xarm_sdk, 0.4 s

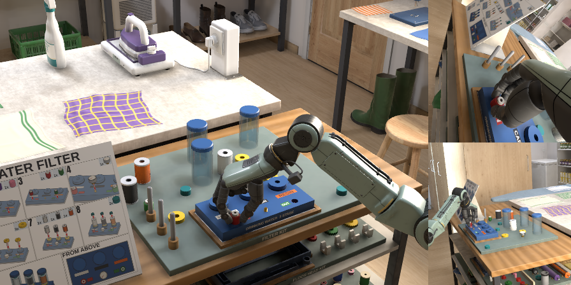R 418 325 71, 4 7 -100, 61 79 8, 13, tips 20 43 147, 32 74 149, 10 75 149, -13 51 68. Base. Camera -564 955 927, 75 -44 -49, -50 -87 0
arm.set_servo_cartesian([417.6, 324.6, 71.2, 175.3, -0.5, 142.0])
arm.set_gripper_position(93)
arm.move_thumb(19.5, 42.5, 147.1)
arm.move_index(32.4, 73.6, 149.0)
arm.move_middle(9.8, 74.9, 148.9)
arm.move_ring(-13.4, 51.4, 67.5)
base.move(0.0, 0.0, 0.0)

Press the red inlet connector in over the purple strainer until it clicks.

arm.set_servo_cartesian([419.5, 326.6, 69.5, 175.4, -0.5, 142.0])
arm.set_gripper_position(0)
arm.move_thumb(24.9, 81.6, 127.5)
arm.move_index(27.7, 53.9, 141.0)
arm.move_middle(7.2, 53.5, 139.0)
arm.move_ring(-13.4, 51.4, 67.4)
base.move(0.1, 0.0, 0.0)
